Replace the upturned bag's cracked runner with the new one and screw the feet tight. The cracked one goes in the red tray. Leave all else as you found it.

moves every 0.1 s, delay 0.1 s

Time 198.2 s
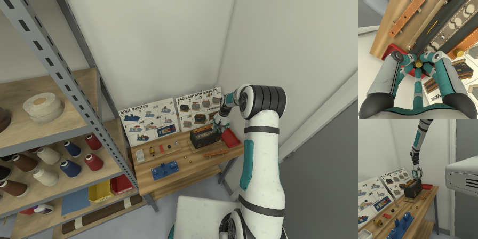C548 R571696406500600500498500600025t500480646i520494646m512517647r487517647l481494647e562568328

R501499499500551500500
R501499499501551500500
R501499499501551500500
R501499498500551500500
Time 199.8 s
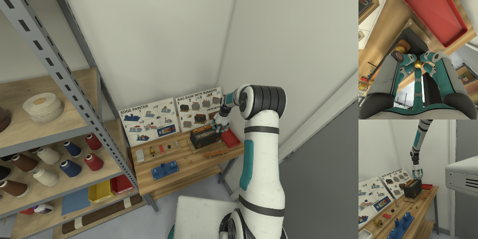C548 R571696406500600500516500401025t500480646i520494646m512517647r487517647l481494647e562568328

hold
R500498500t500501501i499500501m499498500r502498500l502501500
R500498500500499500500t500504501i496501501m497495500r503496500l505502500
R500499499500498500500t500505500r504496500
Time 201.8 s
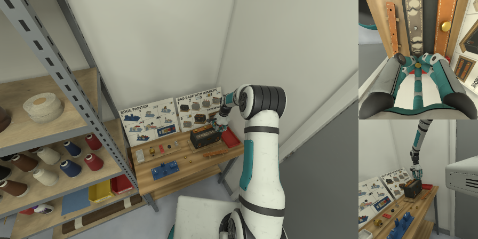C548 R571696406500600500549500587014t500485646i514495646m509512646r491512646l486495646e562568328

R501499499500448500500
R501499499500448500500
R501499499500448500500
R501499499500448500500
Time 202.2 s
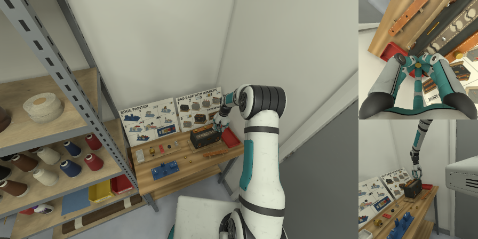C548 R571696406500600500473500596014t500485646i514495646m509512646r491512646l486495646e562568328

R501499499500448500500t500505497i495501498m497494497r503495497l506504496
R501499499500449500500
R501499499500449501500
R501499499500448501500
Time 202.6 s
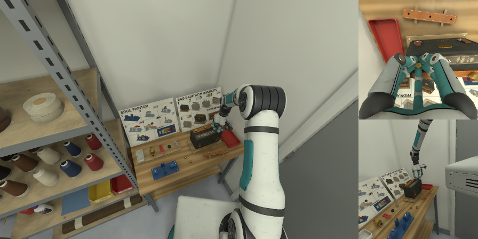C548 R571696406500600500413500549014t500485646i514495646m509512646r491512646l486496646e562568328

R501499499501448500500
R501499499501448500500
R501499499500448500500
R501499499500448500500i495502497m495494496l506503497
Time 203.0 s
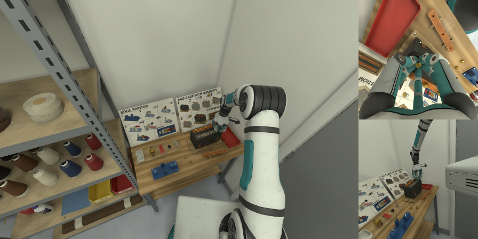C548 R571696406500600500404500473014t500486646i514495646m510512646r491512646l486496646e562568328

R501499499500448500500
R501499499501448500500
R501499499501462500500
R501499499500483500500
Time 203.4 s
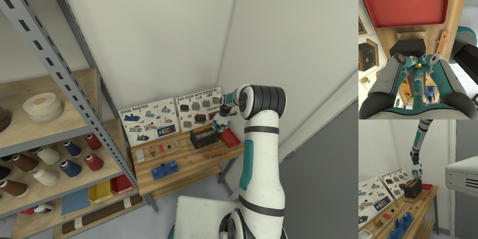C548 R571696406500600500451500413014t500486646i514495646m509512646r491512646l486496646e562568328

Ri497500499m497495497r503495498l506503497
Rt500503498i498500499m497496497r503496498l505503497
Rt500503499
Rt500501500i499500500m499498499r501498499l502501499
Rt500501500i499500500m500499500r500500499l500499500
R501499499500505500500t500500499i500500499m501500500r499500500l499500500
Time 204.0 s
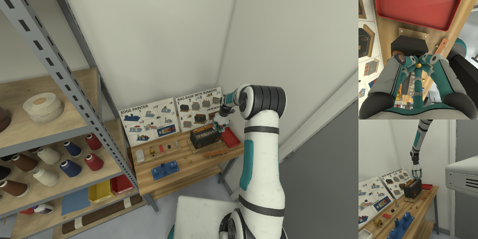C548 R571696406500600500465500406015t500485646i514495646m509513646r491513646l486496646e562568328

R501499499500512500500t500499500i501500500r499501500l499500500
R500499499500524500500i501500500m500501500l499500500
R500499499501539500500t500498500i502499500m501502500r499501500l498499500
R500499498501548500500t500497500i503499500m501503500r499502500l497499500
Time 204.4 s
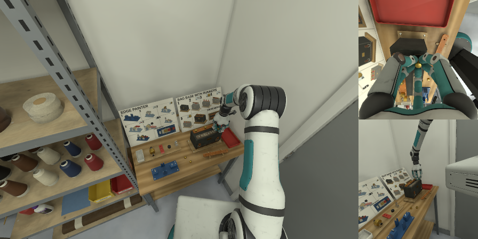C548 R571696406500600500447500415017t500484646i515495646m510513647r490514647l484495646e562568328

R501499498500550500500l498499500
R501499499500551500500t500498500m501502500l498499500
R501499499500551500500t500498500i502500500m501501500r499501500
R500499499500551500500
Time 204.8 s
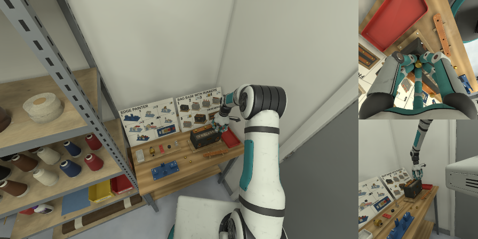C548 R571696406500600500404500474022t500481646i518494646m511516647r489516647l482494646e562568328

R500499499500551500500i501500501
R501499499500551501500t500499501
R501499499500551501500
R501499498500551500500
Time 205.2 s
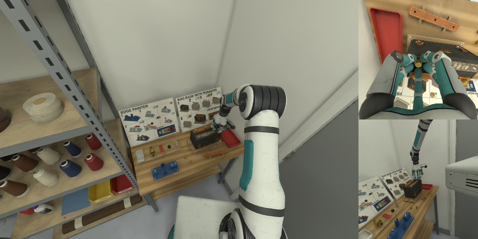C548 R571696406500600500413500548024t500480646i519494647m512517647r488516647l481494646e562568328

R501499498500550500500
R501499499500550500500
R501499499500551500500
R500499499500551500500
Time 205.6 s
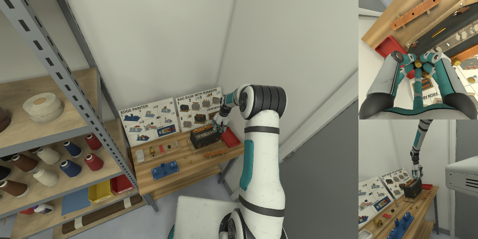C548 R571696406500600500471500596025t500479647i519494647m512517647r488516647l481494646e562568328

R500499499500551500500
R501499499500551500500
R501499499500551500500
R501499499501551500500
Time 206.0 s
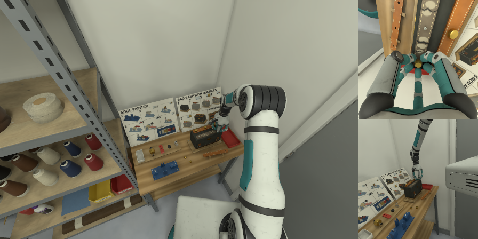C548 R571696406500600500546500589025t500479647i519494647m512517647r488516647l481494646e562568328

R501499499501550500500
R501499499500550501500
R500499499500551501500
R500499499500551500500
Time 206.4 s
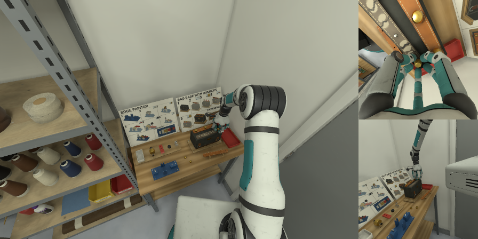C548 R571696406500600500595500532025t500479647i519494647m512517647r488516647l481494646e562568328

R501499498500551500500
R501499498500551500500
R501499499500551500500
R501499499500551500500
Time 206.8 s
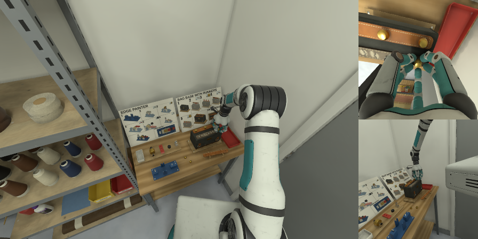C548 R571696406500600500590500457025t500479647i519494647m512517647r488516647l481494646e562568328

R501499499500551500500
R500499499500550500500
R500499499500544500500
R501499499500525500500
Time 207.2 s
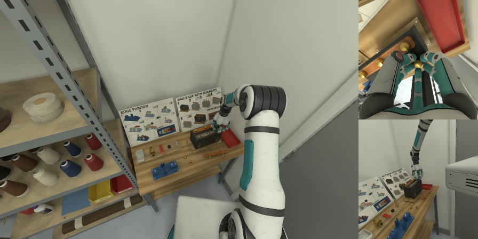C548 R571696406500600500535500406025t500479647i519494647m512517647r488516647l481494646e562568328

R501499499500508500500
hold
hold
Rt500503500i497501500m499498500r501498500l502501500
R501499498500499500500t500506500i495502500m497496500r503496500l504501500
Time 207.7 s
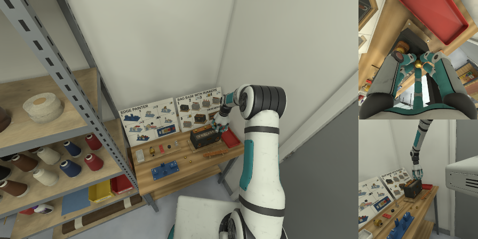C548 R571696406500600500512500401025t500479647i519494647m512517647r488516647l481494646e562568328

R501499498500498500500i494502500m497496500l504501500
R501498499500495500500t500504500m497496500r503496500l505501500
R500498499500478500500t500504498i495501497m497496498r503497498l504501498
R500499499501458500500t500506497i492502495m496494496r505494496l507502496
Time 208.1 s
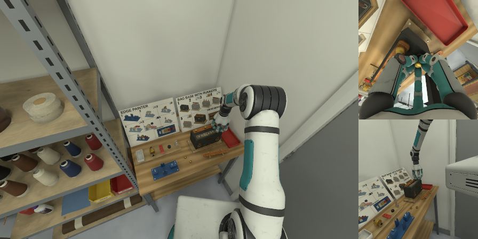C548 R571696406500600500516500401016t500484647i515496647m509513647r490513647l484495647e562568328

R501499499501450500500t500505497m497495496r504495496l506503496
R501498499500449500500m497495496r504495496
R501498499500448500500
R501498499500448500500t500505497
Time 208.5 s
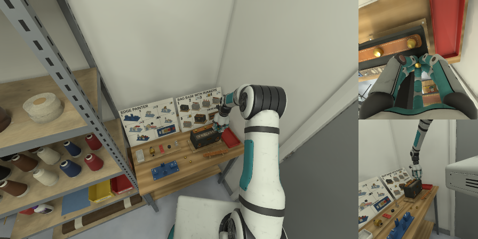C548 R571696406500600500575500434014t500485647i514496646m508512646r491512646l485495646e562568328

R501498498500448500500
R501498498500448500500
R501498499500448500500
R501498499500448500500
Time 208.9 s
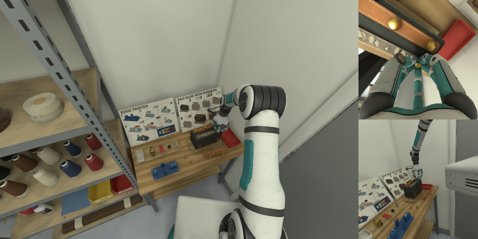C548 R571696406500600500600500507014t500485646i514496646m508512646r491512646l486495646e562568328

R501498499500448500500
R501498499500448500500
R501499499500449501500
R501499499500449500500
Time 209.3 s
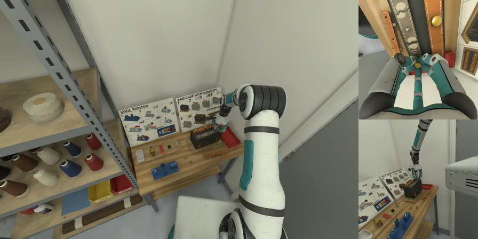C548 R571696406500600500565500576014t500485646i514496646m509512645r491512646l485495646e562568328

R501499499500448500500
R501499499500448500500
R501499499500452500500
R501499499500463500500
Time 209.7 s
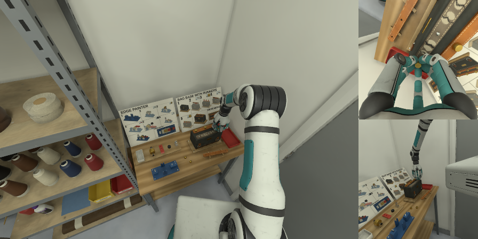C548 R571696406500600500493500600014t500485646i514496646m509512645r491512646l485495646e562568328

R501499499500475500500
R501499499500488500500m498496498
hold
hold
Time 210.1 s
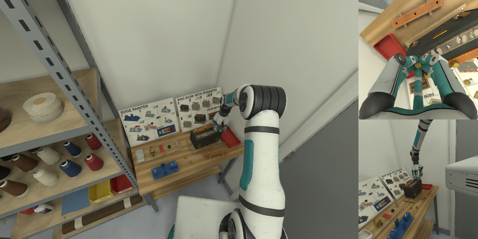C548 R571696406500600500454500589014t500485646i514496646m509512646r491512646l485496646e562568328

R501495499
R500490498
R497484494
R493482489
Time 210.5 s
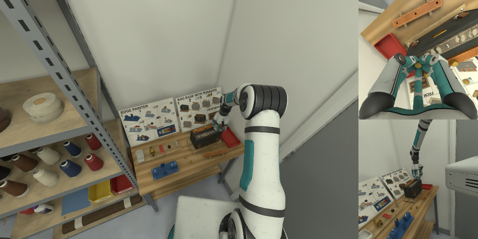C548 R571694406500600500454500589014t500485646i514496646m509512646r491512646l485496646e562567327

R484485478
R475491467500502500500m497496497l506501496
R470495461
R469498460500502500500
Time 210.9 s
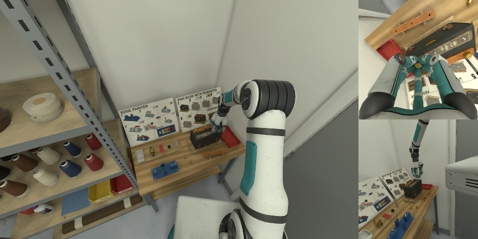C548 R564688397500600500455500589014t500485646i514496646m509512646r491512646l485496646e558558320

R470500460500503501500
R470500460499503501500
R470499460499502500500
R470501461500502500500
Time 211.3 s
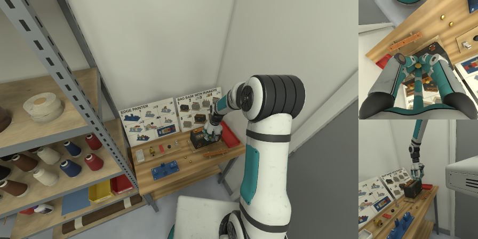C548 R551688380500600500459500591014t500485646i514496646m509512645r491512646l486495645e553550311

R472511463m497497498r503495497l506501497
R476523468499501501500
R486536480499501501500
R494545491
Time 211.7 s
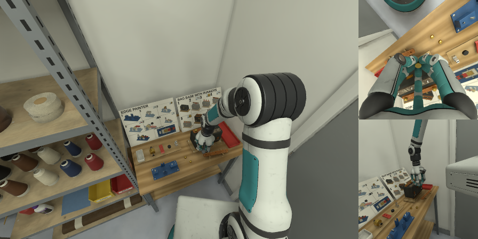C548 R538693365500600500461500592014t500485646i514496646m509512645r491512646l486495645e547547307

R499549497
R501549499
R501547498
R501544499
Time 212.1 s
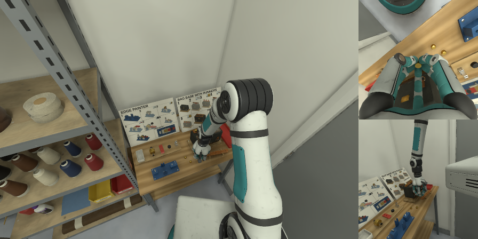C548 R537715363500600499461501592014t500485646i514496646m509512645r491512646l486495645e544559321

R501536499
R501527499
R501517499
R501510498
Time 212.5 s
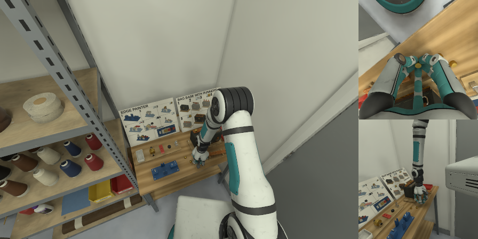C548 R537731363500600499461500592014t500485646i514496646m509512645r491512646l486495645e542572330

R501504499
hold
Rl505501498
hold
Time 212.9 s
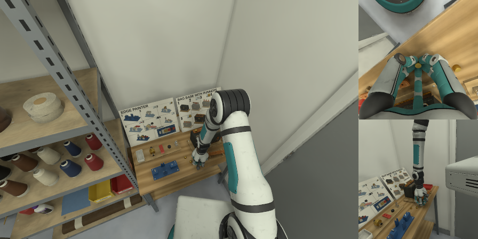C548 R537734362500600500461500592014t500485646i514496646m509512645r491512646l486495645e542574332

Rt500504498i494501497m498497499r502496498l504501498
Rt500501499i498500499m500499499r501499499l502500499
R500499499500501500500t500499500i501500500m501500500r500501500l500500499
Rm500501500
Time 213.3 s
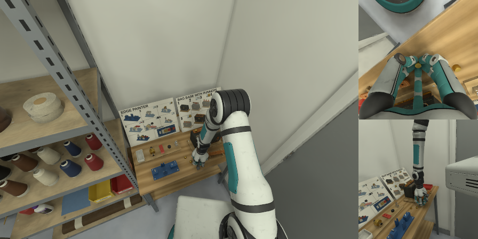C548 R537734362500600500461500592015t500485646i514496646m509513646r491513646l485495646e542574332

R501497499500501500500t500499500i501500500m500501500r500501500l499500500
R501493499t500499500m501501500r499501500
R501487499t500497500i503499500m502502500r498502500l497499500
R501476499t500496500i503499500m502503500r498503500l496499500
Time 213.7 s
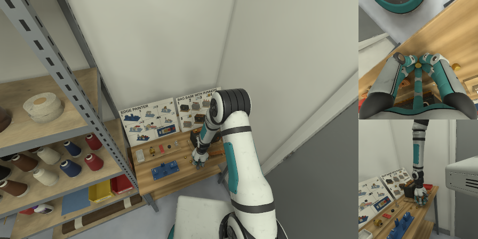C548 R537733362500600500463500593018t500483646i516496647m510514646r490514646l484495645e542573331

R501465499t500496500i505498500
R501456499m501502500r498502500l498499501
R501450499m501501501r499501501l499499501
R501447499t500499500m501501501l499499501
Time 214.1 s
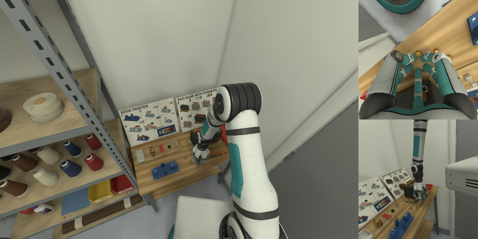C548 R537719362500600500463500593025t500479646i520494646m511516646r488517646l481494645e543562323

R501446500
R503447503500500500500
R506451509
R514463521
